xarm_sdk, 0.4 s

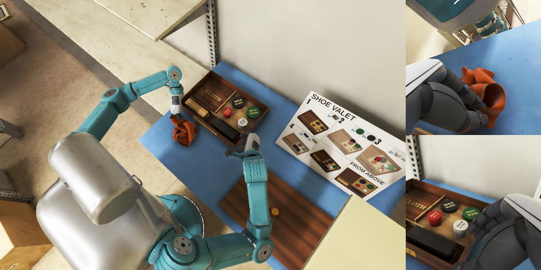R 536 -159 183, 0 56 -83, 100 -1 0, 47, tips 15 16 125, 21 78 125, 4 78 126. L 523 189 64, 0 0 -100, 78 62 0, 0, tips 15 -36 126, 21 -51 126, 4 -50 127. Base. Camera 249 -313 987, 26 33 -91, 61 -78 -11
right.set_servo_cartesian([536.3, -159.4, 182.5, -179.9, -34.2, 89.5])
right.set_gripper_position(413)
right.move_thumb(14.9, 16.0, 124.6)
right.move_index(21.3, 77.6, 125.4)
right.move_middle(4.1, 77.6, 125.8)
left.set_servo_cartesian([523.4, 189.0, 64.0, 179.9, -0.1, 128.4])
left.set_gripper_position(0)
left.move_thumb(14.8, -36.1, 125.7)
left.move_index(21.1, -51.0, 125.9)
left.move_middle(4.3, -50.1, 126.8)
base.move(0.0, 0.0, 0.0)

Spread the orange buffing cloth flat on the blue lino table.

right.set_servo_cartesian([536.5, -159.2, 182.1, -179.9, -34.2, 89.5])
right.set_gripper_position(414)
right.move_thumb(14.9, 15.7, 124.5)
right.move_index(21.2, 77.0, 125.4)
right.move_middle(4.1, 78.3, 125.9)
left.set_servo_cartesian([522.4, 187.9, 69.8, 180.0, -0.1, 130.7])
left.move_thumb(16.1, -55.1, 119.4)
left.move_index(19.7, -38.6, 120.8)
left.move_middle(4.9, -42.4, 122.8)
